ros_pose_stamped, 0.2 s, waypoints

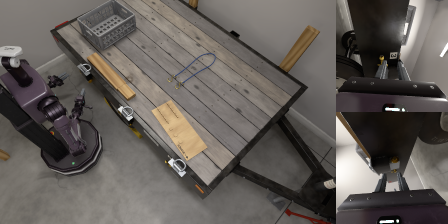R 338 84 667, 70 71 -11, -16 0 -99, 30. L 327 349 645, 94 -17 31, -31 0 95, 30. Base. Camera 83 -1109 2246, 35 33 -88, 73 -68 4
right_pose: {position: {x: 0.3376, y: 0.0840, z: 0.6666}, orientation: {x: -0.672, y: 0.322, z: -0.218, w: 0.630}}
right_gripper: {position: 0.0300}
left_pose: {position: {x: 0.3272, y: 0.3489, z: 0.6452}, orientation: {x: 0.463, y: 0.364, z: 0.533, w: 0.608}}
left_gripper: {position: 0.0302}
base: {forward: 0.0000, left: 0.0000, turn_left: 0.000}

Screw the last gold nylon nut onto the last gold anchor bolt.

right_pose: {position: {x: 0.3381, y: 0.0843, z: 0.6663}, orientation: {x: -0.672, y: 0.322, z: -0.218, w: 0.630}}
left_pose: {position: {x: 0.3241, y: 0.3505, z: 0.6473}, orientation: {x: 0.462, y: 0.364, z: 0.533, w: 0.608}}
base: {forward: 0.0000, left: -0.0001, turn_left: 0.000}
